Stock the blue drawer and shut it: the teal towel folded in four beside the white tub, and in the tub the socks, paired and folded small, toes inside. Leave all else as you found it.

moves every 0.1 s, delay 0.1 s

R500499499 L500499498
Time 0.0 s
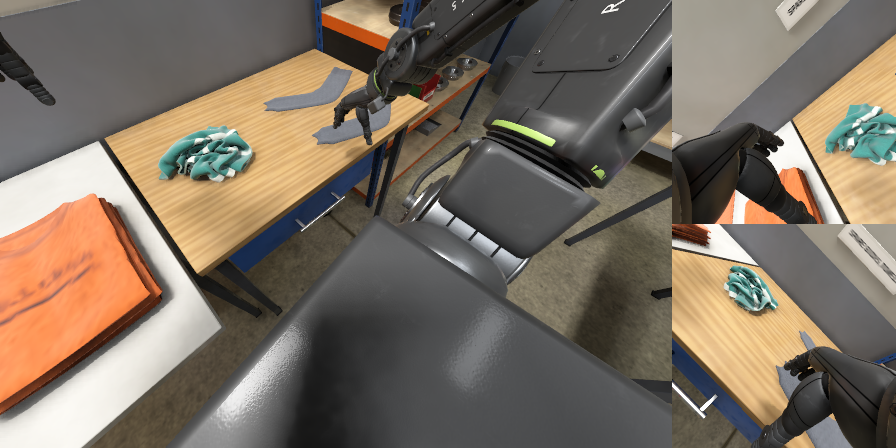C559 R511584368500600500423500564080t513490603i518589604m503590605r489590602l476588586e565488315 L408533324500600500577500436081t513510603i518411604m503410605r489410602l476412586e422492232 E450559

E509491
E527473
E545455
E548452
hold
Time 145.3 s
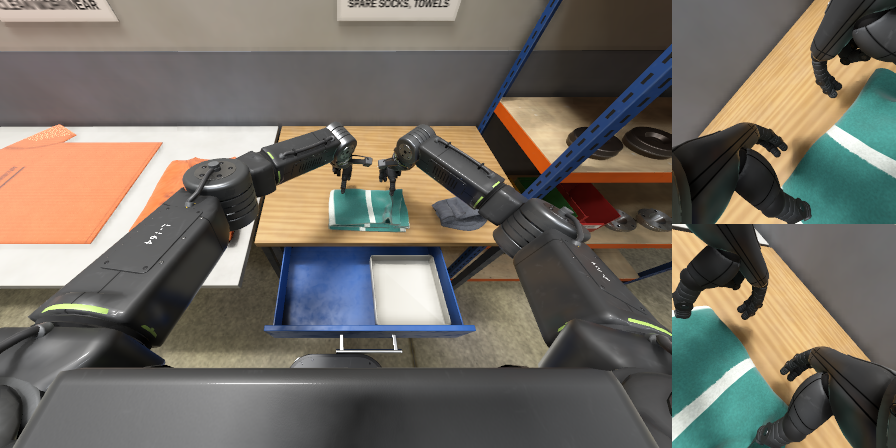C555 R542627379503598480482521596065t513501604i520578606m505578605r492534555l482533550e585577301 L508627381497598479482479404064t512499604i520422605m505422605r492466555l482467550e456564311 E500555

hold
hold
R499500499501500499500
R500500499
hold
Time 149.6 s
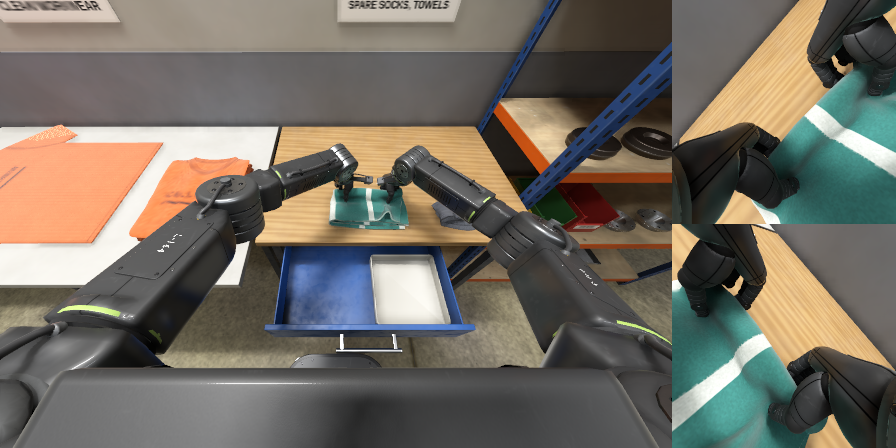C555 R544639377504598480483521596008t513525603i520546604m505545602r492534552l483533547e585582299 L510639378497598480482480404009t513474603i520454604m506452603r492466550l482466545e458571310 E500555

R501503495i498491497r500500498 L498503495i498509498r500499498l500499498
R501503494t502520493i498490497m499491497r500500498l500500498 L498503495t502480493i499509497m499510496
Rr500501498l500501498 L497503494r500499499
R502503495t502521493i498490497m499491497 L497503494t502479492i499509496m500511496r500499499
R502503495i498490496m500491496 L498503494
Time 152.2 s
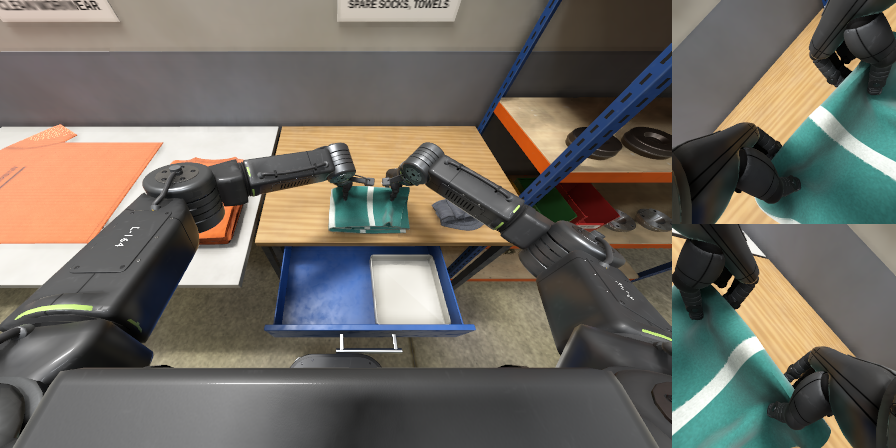C555 R543626369501600491483509598006t513524605i519544605m502541604r491536547l482535543e596581293 L508626369498600491483491402006t513474605i520456606m502457605r492464547l482465543e440566311 E500555

hold
Ri498487495 Li497513494
hold
R497494495501500500500 L495494495502500500500
R492487490503499500500 L490487490503501500500
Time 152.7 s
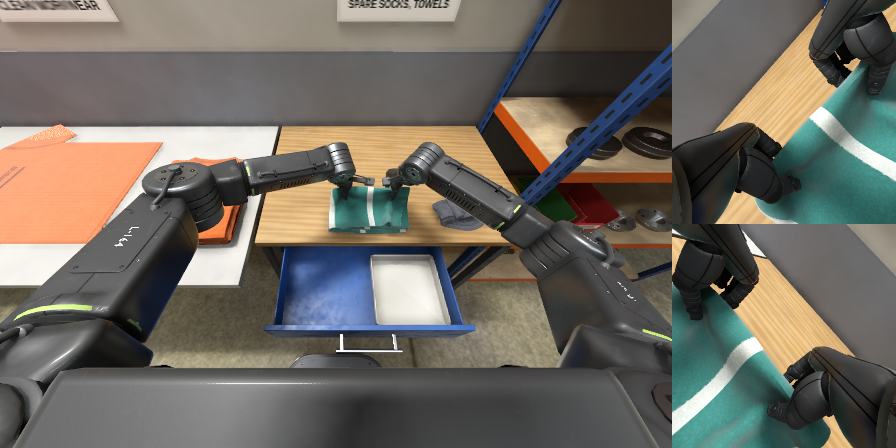C555 R543626369501600491483509598006t513524605i519544606m502541604r491536547l482535543e596580293 L508626369498600491483491402005t514475605i520457606m501458605r492464547l482465543e440566311 E500555

R484476482505497500500 L482475482505503499500e469486498
R476465474507496501500 L475465474506505498500
R470460467507495501500e509486500 L470461467507506498500
R468462463506495501500e510476505 L468463462506507499500
R467469459503494501500e509468509 L467469459503509500500
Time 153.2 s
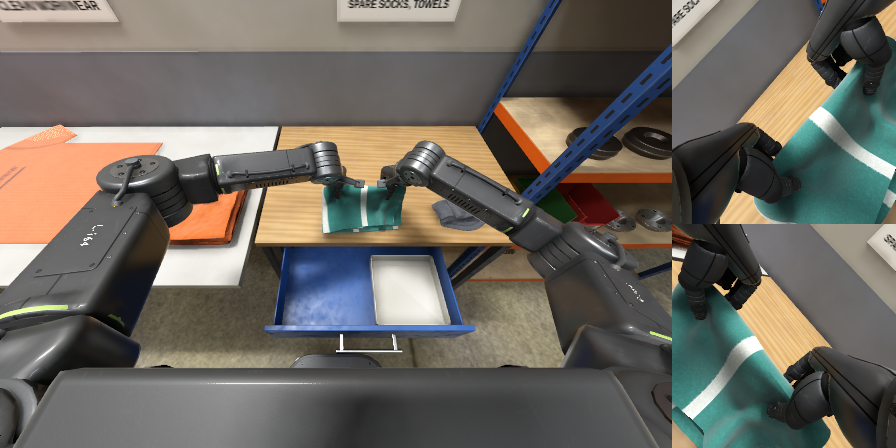C555 R537617363501600497480503598006t513524605i520544606m502541605r491536547l482535543e599579291 L503617363499600497479497402005t514475605i520456606m501457605r492464547l482465543e426561309 E500555

R468478456500494500500e504466512 L467477456500510501500
R468487452497494499500e499467514 L468486452497512501500
R468495449495495499500e494468516 L469495448495513502500
R470503447494496499500e491471516 L470503446494514503500
R473510446494497498500e487472517 L473510446494514503500
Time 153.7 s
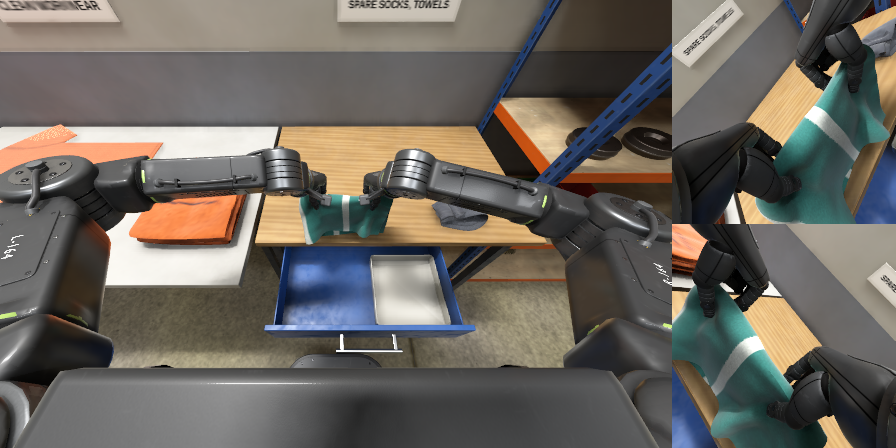C555 R522607343501600500471500596006t513524605i520544606m502541605r491536547l482535543e600565296 L488607343499600500463500407005t515474605i520456606m501457605r492464547l482465543e406556301 E500555

R479517446494498498500e485475516 L478517446494513503500
R484524447495500499500e483479515 L483524447495511502500
R489530448496502499500m502490495e481485515 L488530448497510501500
R493535449498503499500e477489516 L492535448498509501500
R496537450499503500500t501526490e472493516 L495537449498508501500
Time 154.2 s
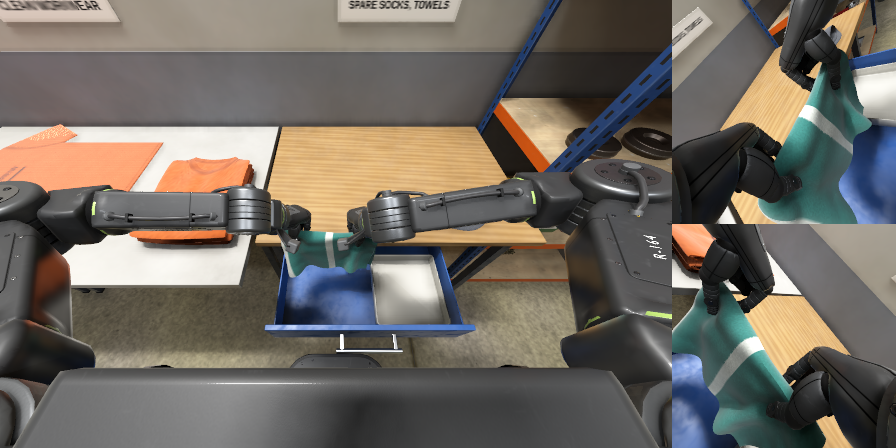C555 R513615321503600493470507595006t514524605i520544606m503541605r491536547l482535543e594556303 L479615321496600494447493415005t515474605i520456606m501458605r492464547l482465543e395558291 E500555

R498538452499503500500t501527490i497487494m498489494e468497516 L497537451499507500500
R499536454499503500500e465503515 L498536454499505500500
R499534456e456501516 L498534456500504500500
R499532459i495488495e446493518 L499533458
R500530461e433487517 L499531461
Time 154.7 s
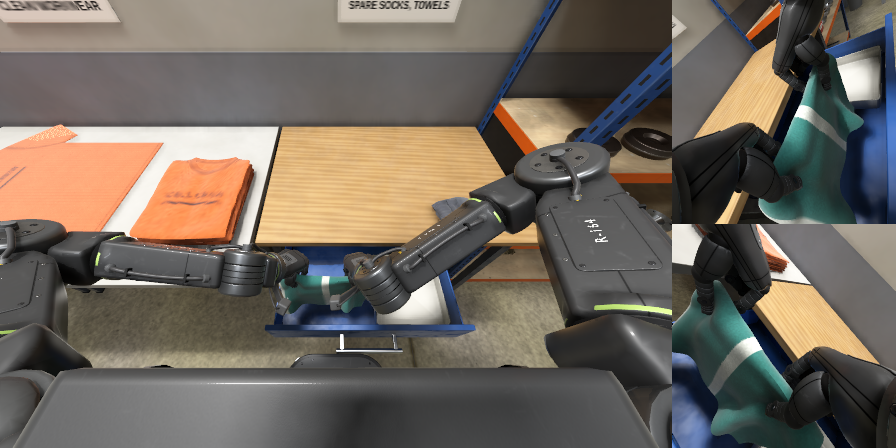C555 R511631300502600493474508596006t515523605i522543605m505541605r491536547l482535543e580556310 L478631301494600494440492421005t516474605i520456606m501458605r492464547l482465543e392569284 E500555

R501526467e430486512 L500526466499501500500
R502520473499501499500i497487494e438488507 L500520473
R502515487e461494502 L500516486500500500500
R502513502e492502500 L500513501500498500500
R502515518500500500500e519509499 L501515517500495500500
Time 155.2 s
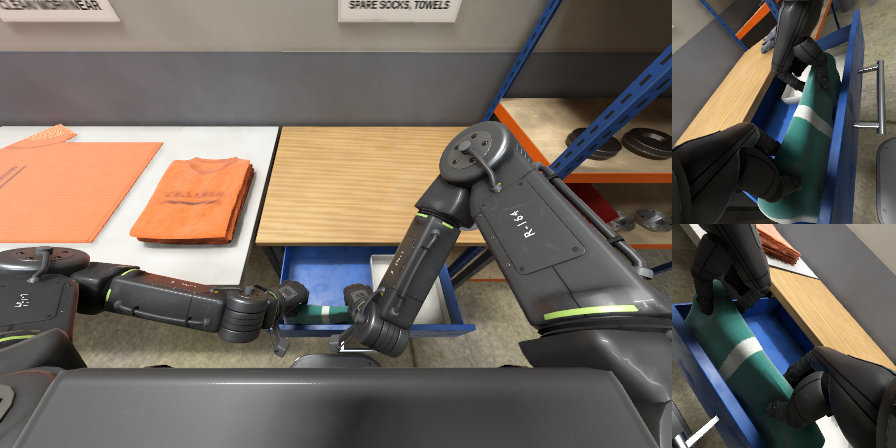C555 R512642288502600492475508596006t514523605i520543606m504541605r491536547l482535543e554552315 L478642288494600494439492421005t516474605i521456606m501458605r492464547l482465543e393578280 E500555

R502519529e534516497 L501519530501492500500
R502523535502499501500e538523494 L501523536502491499500
R502526538504499501500e537529491 L500526538503490498500
R502529537505499501500e534532489 L500528537504489498500
R502530535506499502500e531536486 L499530535505489497500
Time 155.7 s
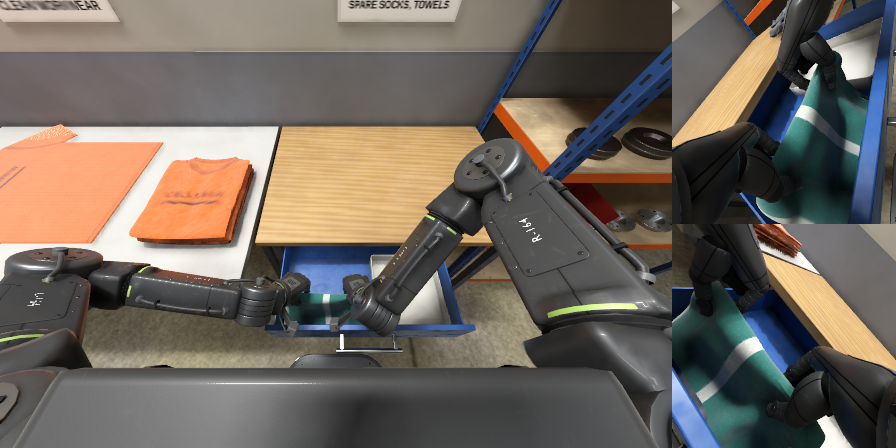C555 R511651299502600494474507596006t514523605i520543606m504541605r491536547l482535543e564559313 L478651299496600494447493415005t516474605i521456606m501458605r492464547l482465543e395580281 E500555

R502530533506499502500e528537484 L500530533506489497500
R502530531506499502500e525537482 L500530532506489497500
R502527528e520533482 L500527528504490498500
R503524524502500501500e515526485 L500523524501492500500
R502517517500500500500e510518489 L500516517500494500500
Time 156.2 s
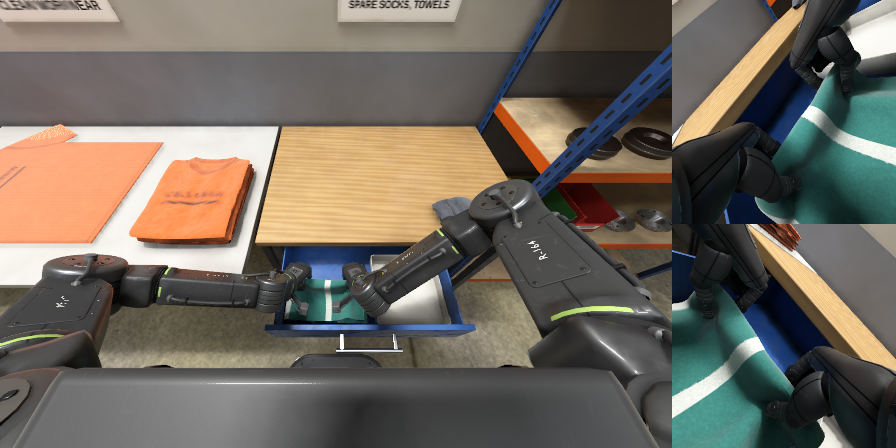C555 R511664313500600500473500596006t514523605i521543606m504541605r491536547l482535543e575574307 L478664313500600501461501408005t515474605i521456606m501458605r492464547l482465543e400587282 E500555

hold
L500502504
hold
R501500500
hold
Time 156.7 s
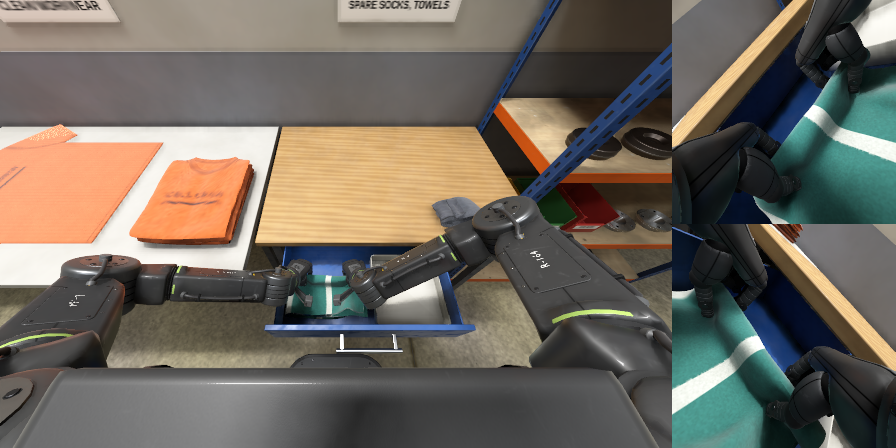C555 R512668317501600500473500596006t514524605i521543606m504541606r491536547l482535543e577578304 L478668317500600500466500406005t515474605i521456606m501458605r492464547l482465543e403589283 E500555

hold
hold
L501500500
R501500499
L501500501
L501500500
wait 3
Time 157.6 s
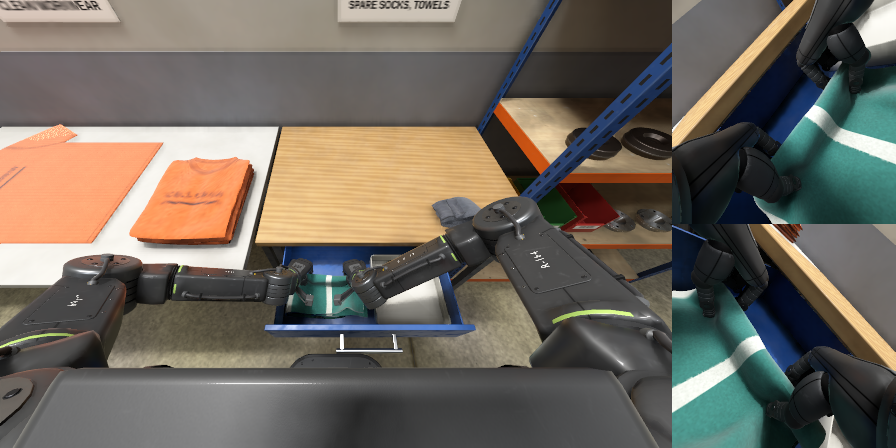C555 R512668318501600500473500596006t514524605i521543606m504541606r491536547l482535543e577578304 L478668318500600500466500406005t514474605i521456606m501458605r492464547l482465543e404589283 E500555

Rt500520493i498493497m500495496r500499501l500499501 Lt500481493i498507497m503506496r500500501l500500501
Rt499506498i500507500m501509499r500498505l501498504 Lt499496498i500492500m504493499r500501505l501502502
Rt498494499i500514500m501519500r500499505l500499504 Lt498508500i500484500m503484500l501502506
Rt498491500i500516500m501518500r500499504l500499503 Lt497511500i499485500m502482500r500501506l500501504
Rt498489500i498516498m500516499 Lt497512500i499485498m501484500r500501504l500500503
Rt499494500i499508499m500506500r500500502l500500501 Lt499506500i499494499m501493500
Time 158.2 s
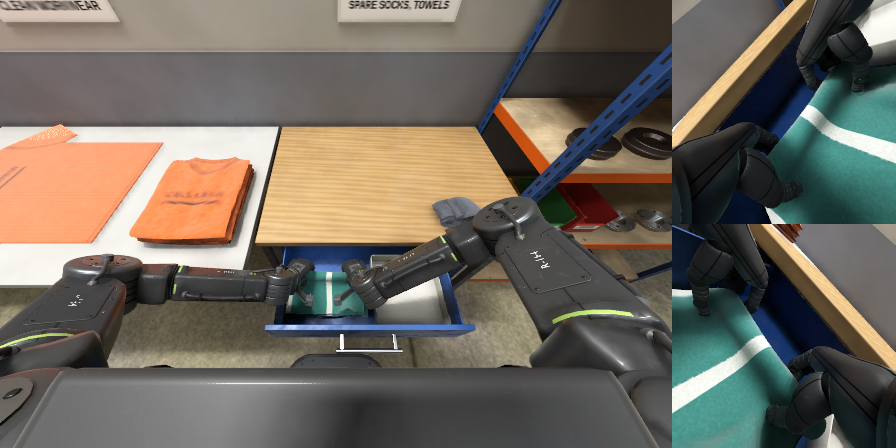C555 R512669318501600500473500596027t513519604i521558606m505560605r492534552l481534547e577578304 L478668318500600500466500406028t513481605i520441606m505441605r492466553l482467548e404589283 E500555

Rt500499500i499503500r500500502l501500501 Lt500502500m500499500l500500501
Ri500499500 Lt500499500i500501500r500500501l500500501
Rm500499500r500500502l500500501 Ll500500501
Ri500499500l500500501
Rl500500501
R501499500r500499500 Ll501500501
R501493499l500500501e505500498 L500494499
R501486499e511500496 L500486499
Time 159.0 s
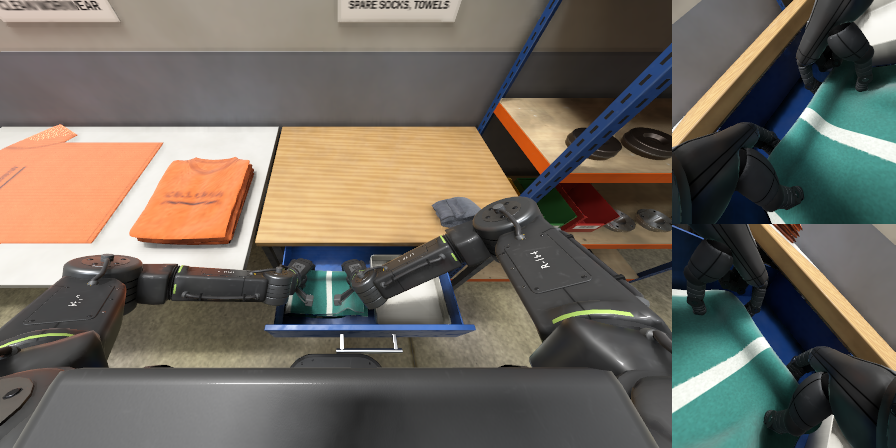C555 R512668318501600500473500596034t513516604i520563605m505563605r492534555l482533549e578578304 L478668318500600500466500406034t512484605i520437605m505437605r492466555l482467549e403589283 E500555

R501475499 L500475499
R501466499501499500500t500497500i500502500m500502500l501499500 L499466499
R503457500502498501500t500492500i500508500m500508500 L497458499501501500500
R504452499502496501500t500487500i500513500m500513500e517470504 L495453498502502499500e483475501
R507448499503494501500t500483500i500517500m500516500e520464503 L492449498504504499500e480471499
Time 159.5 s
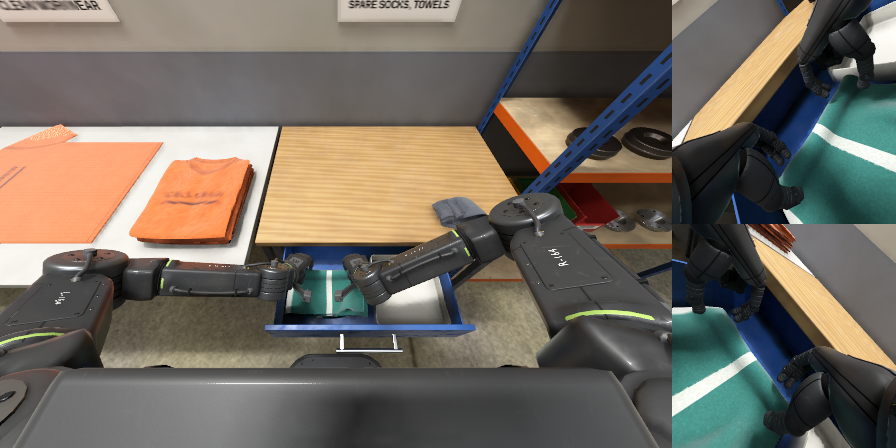C555 R512657317500600501472499596039t513513604i520565605m505566605r492533555l482533550e583574304 L477657318500600501466501406034t512484605i520437605m505437605r492466555l483467550e400585283 E500555

R509445499503492501500m500513500e523460500 L489447499504504499500
R512443502503491501500t500492500e529457495 L484447499504505498500
R516443505503489501500m500503500e532452490 L479449499504505498500t500498500i500501500m500502500
R521446511502488501500i500501500e534449484 L471455501504504498500t500495500i500504500m500505500
R525450516500486500500 L463463503503504499500m500505500
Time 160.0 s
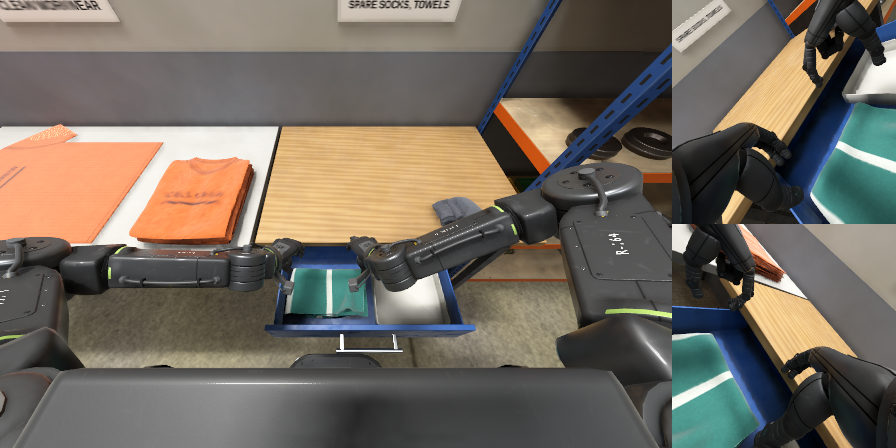C555 R516636318498600505463495593073t512496605i520582605m505583605r492533555l482532550e594557303 L473637318502600506461506408034t512484605i520437605m505437605r492466555l483467550e390571280 E500555

R529455522499485499500e539460469 L455471505t500495500i500504500m500505500
R533458527498484498500e539469464 L449476506501503500500t500496500i500504500m500505500
R536460531497483498500e535478463 L444480507t500496500i500504500m500505500
R537461533497483499500e527480467 L443483507500502500500t500496500i500504500m500505500
R531466529497485499500e517484477 L449486507500502500500t500496500i500504500m500505500
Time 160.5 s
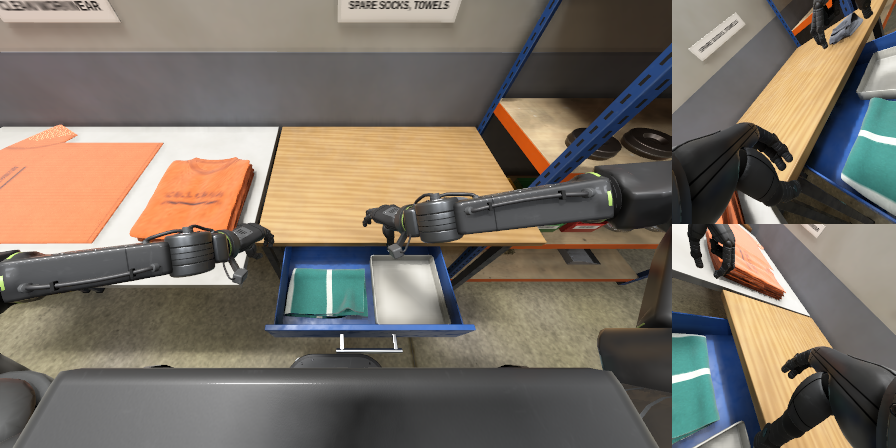C555 R529615328499600503441497581074t512496605i520583605m505583605r492533555l482532550e610541290 L452623320504599509456510411020t512477605i520443605m505446605r492466555l483467550e377557262 E500555

R525473523498488499500e510487485 L460489506t500495500i500504500m500505500
R515484514 L475493503t500495500i500504500m500505500
R508492507 L488497501t500495500i500504500m500505500
R503497502500499500500 L496498500501500500500t500495500i500504500m500505500
R501499500 Lt500495500i500504500m500505500
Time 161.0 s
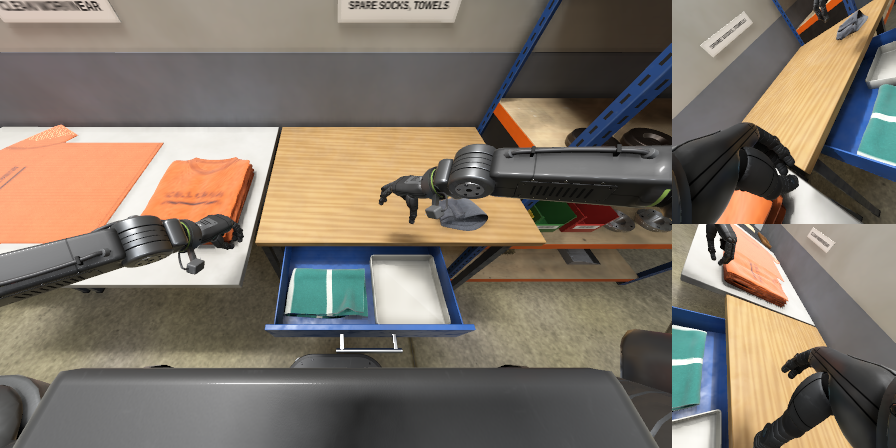C555 R539605338500600500430500571074t512496605i520583605m505583605r492533555l482532550e615536284 L437619322504599509454510412008t513471605i520449605m505452606r492466555l483467550e373552249 E500555

Lt500495500i500504500
R500500498 L501500499500500500500t500496500i500504500
Li500505500 B500497500
Lt500497499i500502500m500502499 B500488500
Lt500491497i499503499m499505498r500500499l500500499 B500474500
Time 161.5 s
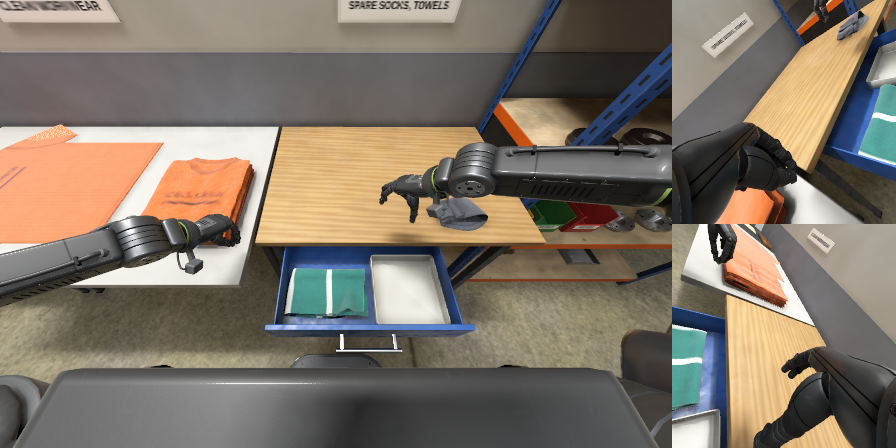C555 R539605338500600500429500571074t512496605i520583605m505583605r492533555l482532550e616536283 L437619323505599510454511412000t513465605i520455605m505457606r492466555l483467550e373552249 E500555

Lt501490496m499505497r500500497l500500498 B500461499
Lt500494498i500501499m500503498 B500451499
Li500501499l500500498 B501444499
Lr500500498l500500498 B501441499
Lr500499498 B500442499
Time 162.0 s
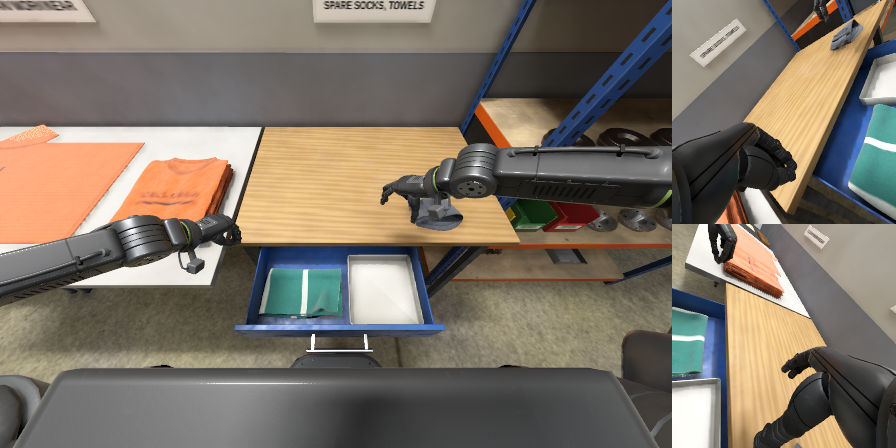C555 R540605338500600500429500571074t512496605i520583605m505583605r492533555l482532550e616536283 L437618323504599510454511412000t513463604i520456605m505458605r492466553l482467548e373552249 E500555

B500448500
B500457500
B500468499
B500482499
hold
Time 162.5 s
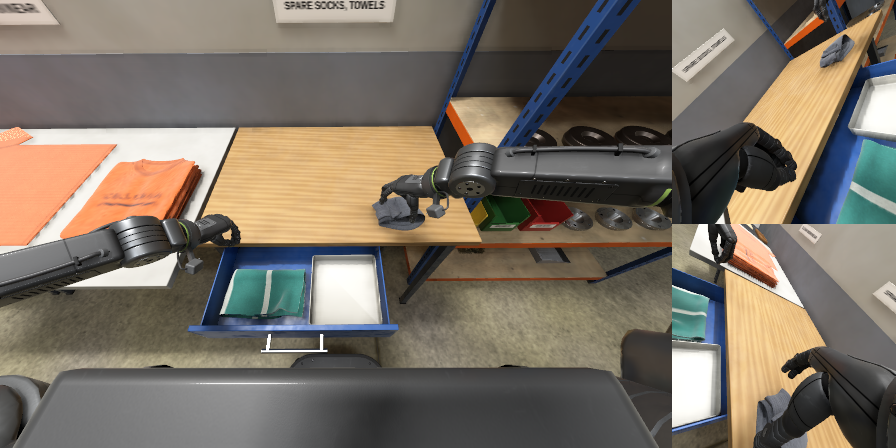C555 R539605338499600500429499571074t512496605i520583605m505583605r492533555l482532550e614536283 L436618322504599510454510412000t513463604i520455605m506457605r492465551l482467546e371552249 E500555

Lt500496498
hold
Lm499502499
hold
hold
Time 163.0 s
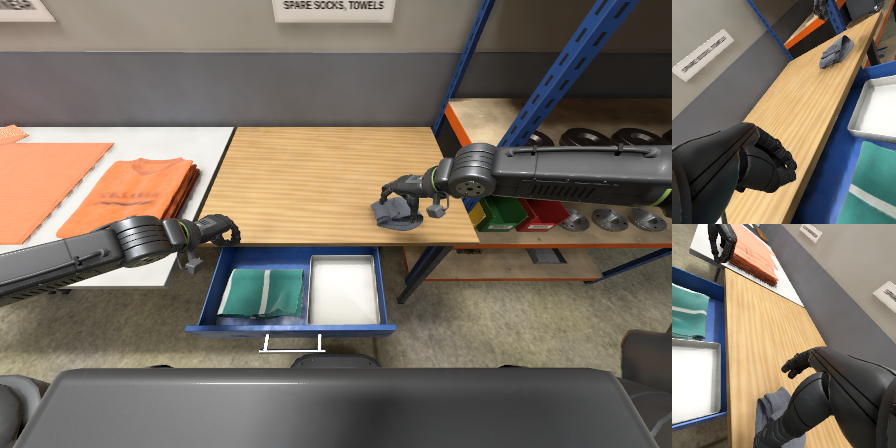C555 R539605338500600500429500571074t512496605i520583605m505583605r492533555l482532550e616536283 L437619323505599510454511412000t513463604i520456605m506458605r492465551l482467546e374552249 E500555

hold
hold
R508503505499495499500t500497500i500503500m500503500e502504499
R518508511498490497500t500496500i500504500m500504500e501508500 Lt500495499m500503499
R532515521497483495500e500511502
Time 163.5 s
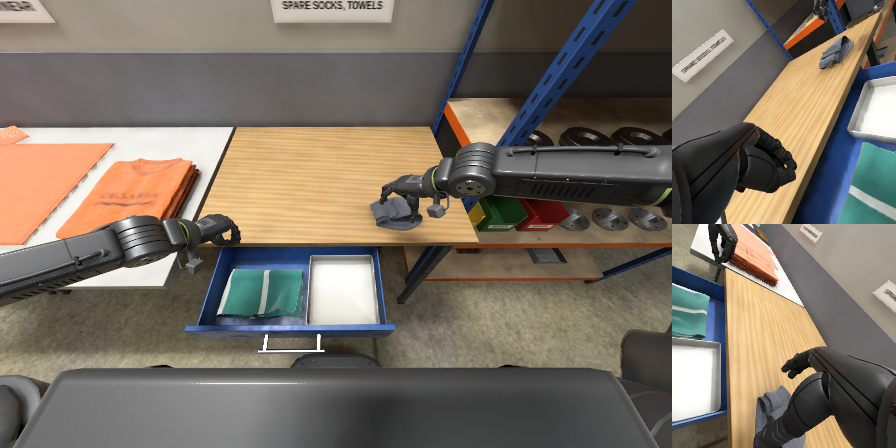C555 R540605338500600500428500570075t512495605i520584605m505583606r492533555l482532550e616536283 L437619323505599510454511412000t513463604i520456605m505457605r492465551l482467546e373552249 E500555

R541519527497477494500
R546521532496473493500
R546523533496471493500
R540527531497470493500
R533530528498470494500
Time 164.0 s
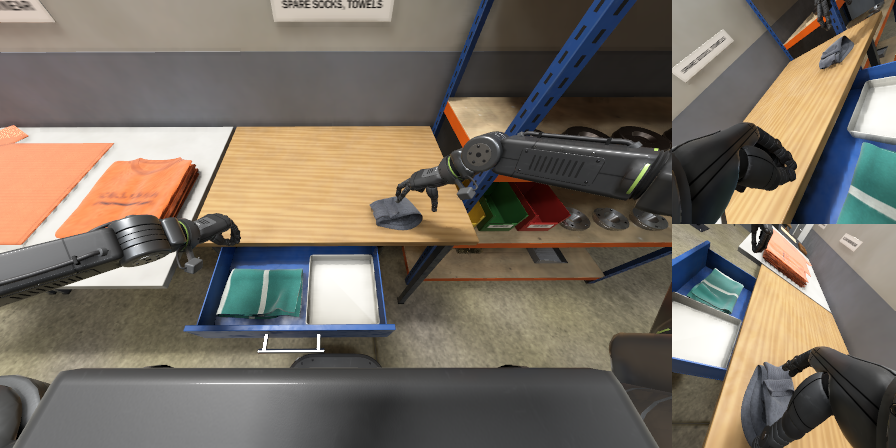C555 R557613350510599495410511543080t513492604i520586605m505587606r492533555l482532550e614542286 L437618323505599510454511412000t513463604i520455605m505458606r492465551l482467546e373551249 E500555

R524533523499473494500
R514533518500476494500
R501529512500484495500
R490522506500491497500e479510516
R481512502501496498500
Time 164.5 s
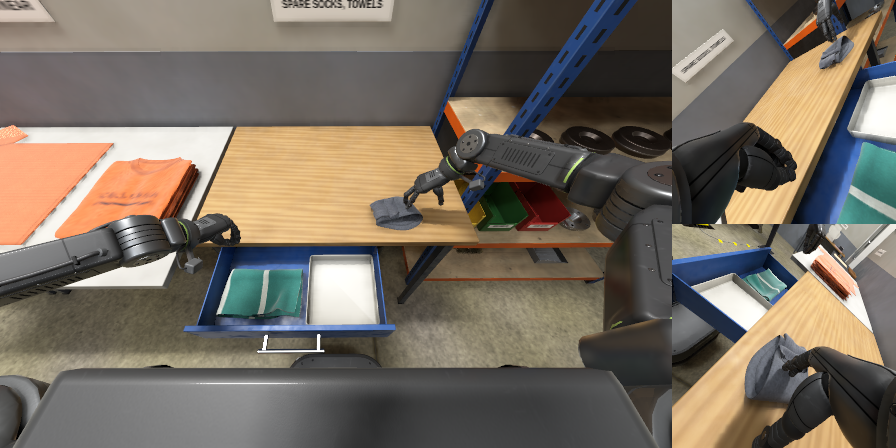C555 R567625359519598498402519508080t513492604i520586605m505587606r492533555l482532550e603553297 L437618322504599510454511412000t513463604i520455605m505458606r492465551l482467546e373551248 E500555

R475505500
R472499499
R470496499
R469494499
R468494499
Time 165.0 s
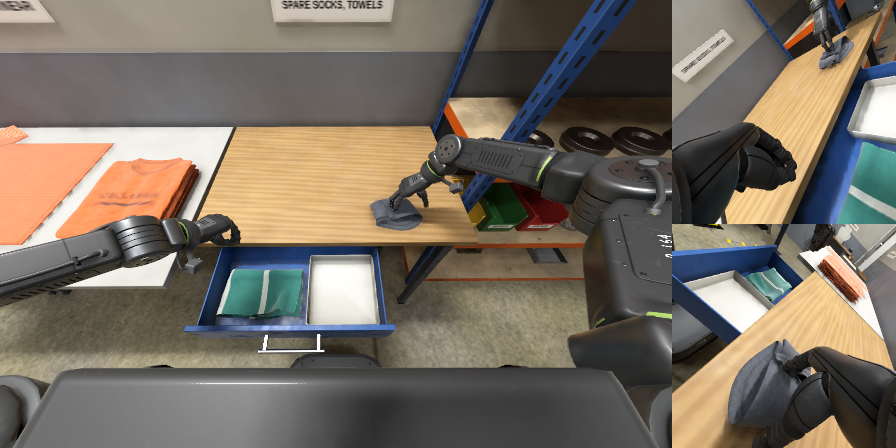C555 R556630361521598499402521503080t513492604i520586605m505587606r492533555l482532550e598554301 L437618322505599510454511412000t513463604i520455605m505458606r492465551l482467546e373551249 E500555

R467493498e485494510
R467493499
R467490500
R469489501
R479491500
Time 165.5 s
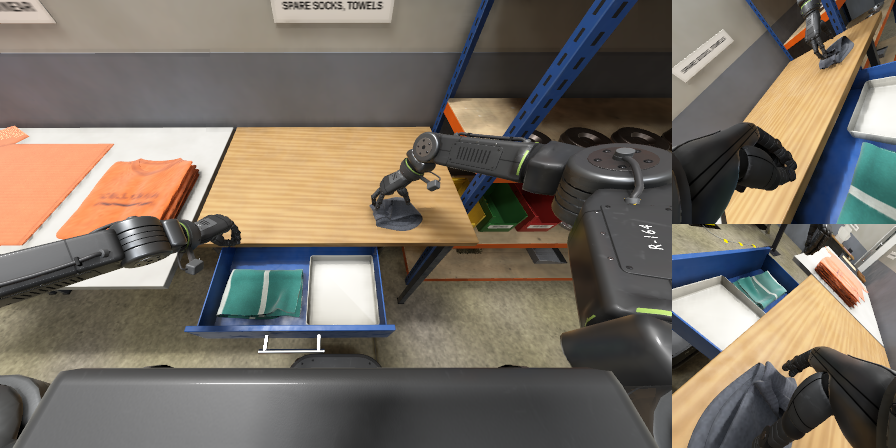C555 R542627361521598499402521503080t513492604i520586605m505587606r492533555l482532550e592552305 L437619322505599510454511412000t513463604i520455605m505458606r492465551l482467546e373552249 E500555

hold
hold
hold
hold
hold
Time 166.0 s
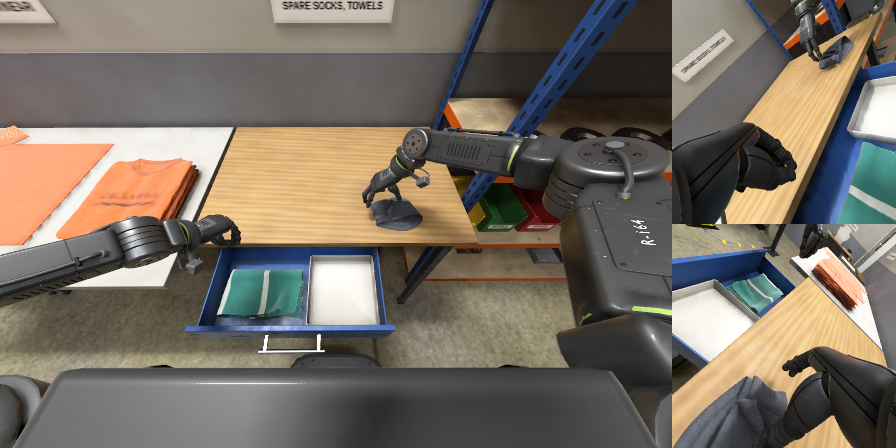C555 R537625361521598500402521503080t513492604i520586605m505587606r492533555l482532550e589551306 L437619322505599510454511412000t513463604i520455605m505458606r492465551l482467546e373552249 E500555

R507510499500500508500
R512520498500500514500
R513527498500500514500
R508527498501500510500
R496519499e496514499
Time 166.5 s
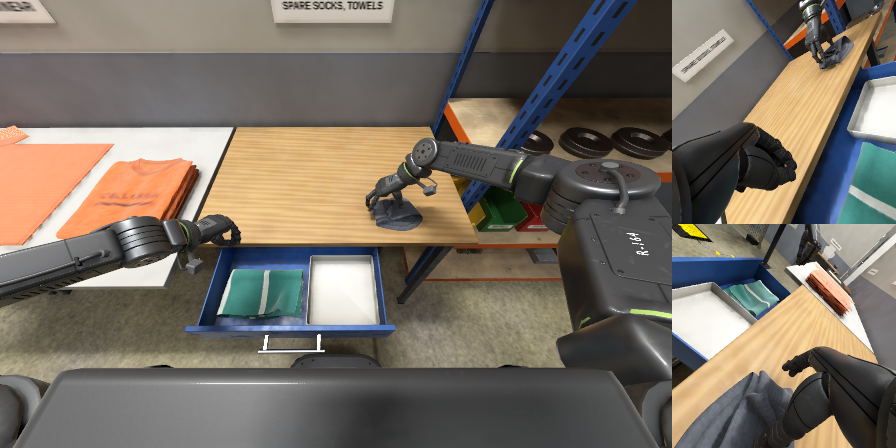C555 R539631361510600499401510503080t513492604i520586605m505587605r492533555l482532550e593558304 L437619322505599510454511412000t513463604i520455605m505458606r492465551l482467546e373552249 E500555

R485509499e490506505
R479502499e487501508
R477499499e487500507
R477499498e486500508
R478499498
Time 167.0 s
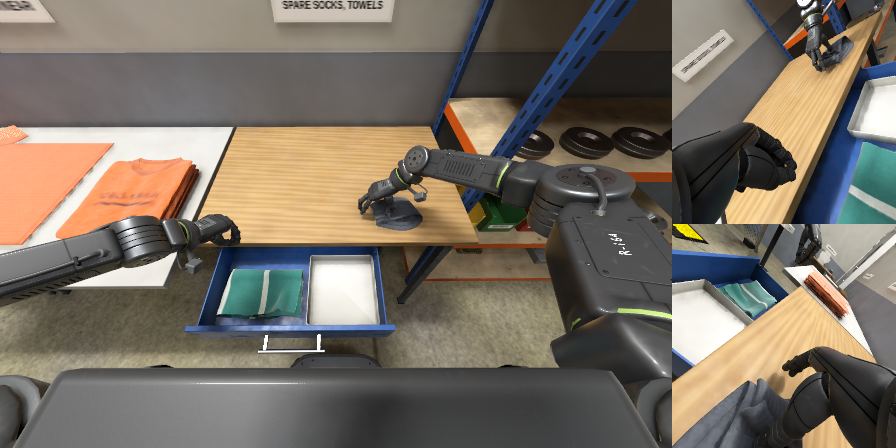C555 R532635361505600500400505503080t513492604i520586605m505587605r492533555l482532550e590561305 L437619322505599510454511412000t513463604i520455605m505458606r492465551l482467546e373552249 E500555

R477499499
R478497499
R479493499
R484488499500500500500
R494483499500500498500
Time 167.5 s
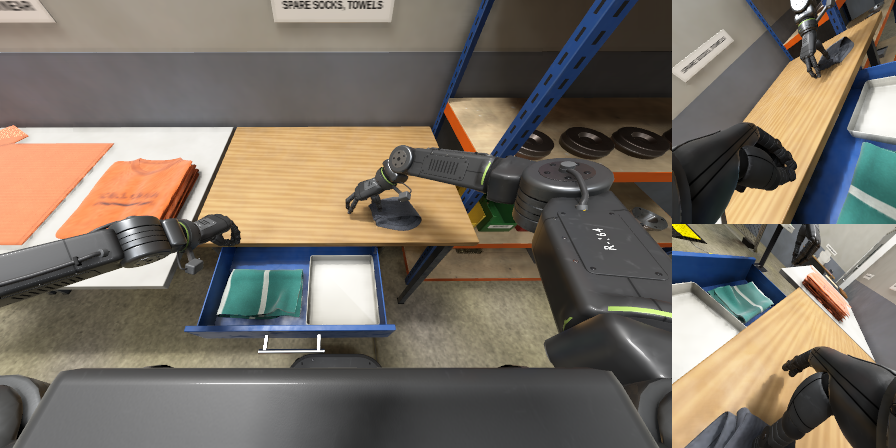C555 R523634361506600500400506503080t513492604i520586605m505587605r492533555l482532550e584560307 L437619322505599510454511412000t513463604i520455605m505458606r492465551l482467546e373552249 E500555

R507481499500500495500
R520481499500500492500
R529484499499500490500e508478498
R530487500499500490500
R525490500499500492500
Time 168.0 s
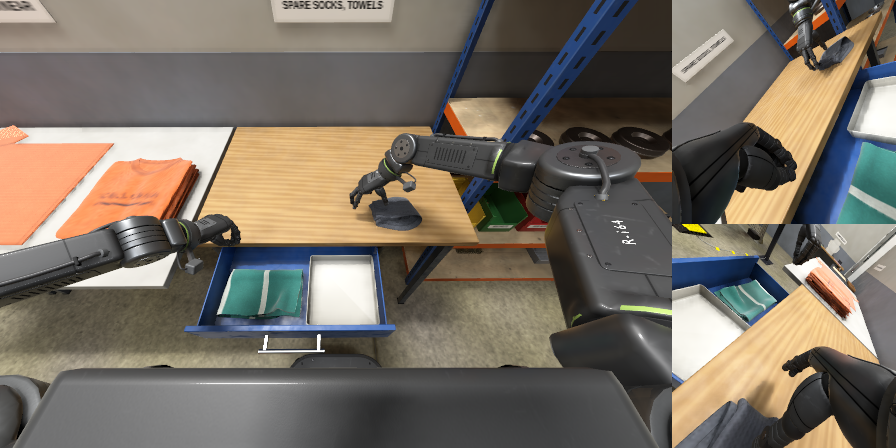C555 R528627361515599500401515503080t513492604i520586605m505587605r492533555l482532550e586554308 L437619322505599510454511412000t513463604i520455605m505458606r492465551l482467546e373552249 E500555

R515494499
R507497499
hold
R501499499
hold
hold
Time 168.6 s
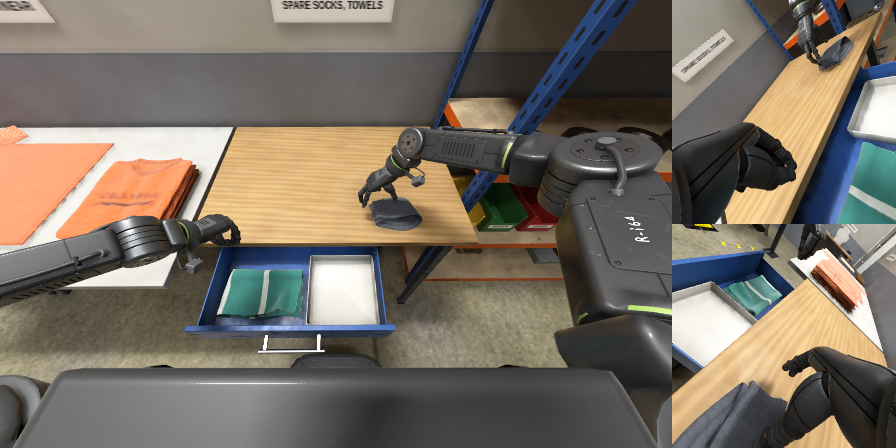C555 R534625361520598499402520503080t513492604i520586605m505587605r492533555l482532550e587550307 L437619322505599510454511412000t513463604i520455605m505458606r492465551l482467546e373552249 E500555

hold
hold
hold
R501499498
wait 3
R501501499
R502509500
R504518501
R506525501501500500500
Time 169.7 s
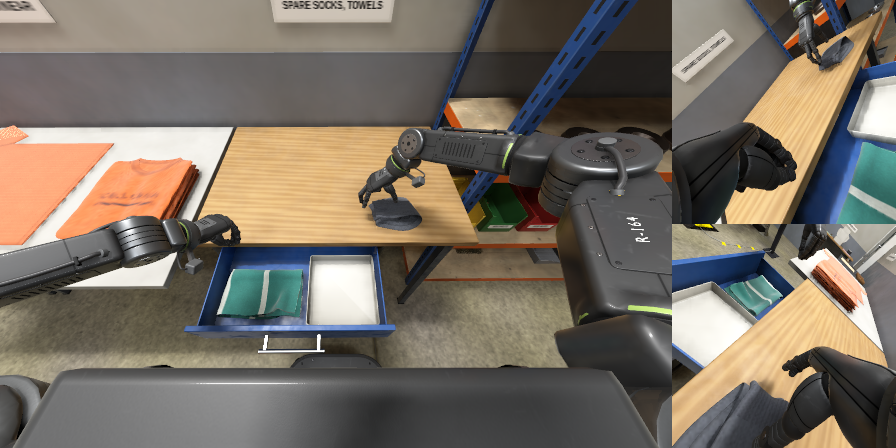C555 R534626361520598499402520503080t513492604i520586605m505587605r492533555l482532550e587551307 L437619322505599510454511412000t513463604i520455605m505458606r492465551l482467546e373552249 E500555

R507528501
R507528501501500499500
R507526500
R505520500
R503512499
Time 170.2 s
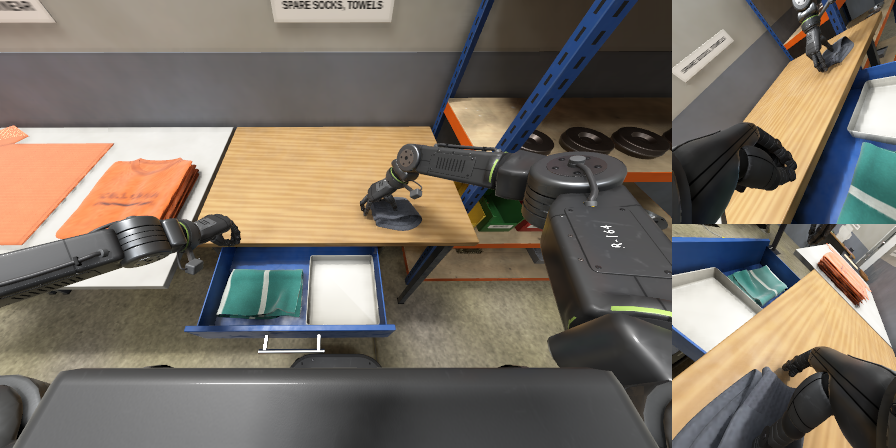C555 R536637362521598499402521503080t513492604i520586605m505587605r492533555l482532550e585558307 L437619322505599510454511412000t513463604i520455605m505458606r492465551l482467546e373551249 E500555

hold
R503506499
R502504499
Rt500505501i500498500m500495502
R503504499t500511501i500493500m499489501
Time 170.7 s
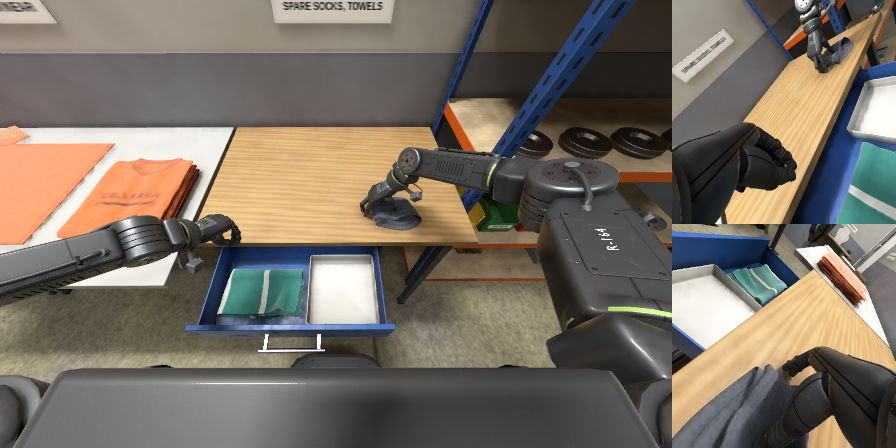C555 R536638363519598500402519503080t513492604i520586605m506586604r492533555l482532550e586560308 L437619323505599510454511412000t513463604i520455605m505458606r492465551l482467546e373552250 E500555

R505503499t500514501i500490500m499486501
R506503499t500512500
R506503499t500510499i500487500m500489500
R506502498t500511500i500486501m500488500
R506502498t500513500i500486501m500488500
